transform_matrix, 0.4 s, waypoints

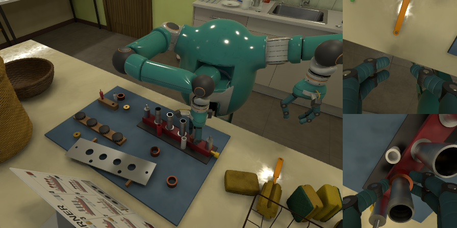R 416 -3 70, 0 -1 -100, -93 -36 1, 28, tips 0 -23 145, 12 22 146, -12 22 146. L 319 314 190, 0 0 -100, 3 -100 0, 32, tips 0 25 145, 12 -24 147, -12 -24 147. Base. Camera 970 66 683, -71 -21 -67, -31 95 2
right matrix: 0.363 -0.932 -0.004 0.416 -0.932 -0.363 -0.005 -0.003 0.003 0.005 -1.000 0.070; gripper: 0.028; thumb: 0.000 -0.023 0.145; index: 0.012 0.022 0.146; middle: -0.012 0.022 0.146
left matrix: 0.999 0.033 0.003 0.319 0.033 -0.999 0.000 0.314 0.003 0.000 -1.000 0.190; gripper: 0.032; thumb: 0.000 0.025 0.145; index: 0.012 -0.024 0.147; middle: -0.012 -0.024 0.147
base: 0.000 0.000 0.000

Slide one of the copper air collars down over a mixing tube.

right matrix: 0.363 -0.932 -0.004 0.416 -0.932 -0.363 -0.005 -0.003 0.003 0.005 -1.000 0.071; gripper: 0.037; thumb: 0.000 -0.028 0.145; index: 0.012 0.027 0.147; middle: -0.012 0.027 0.146
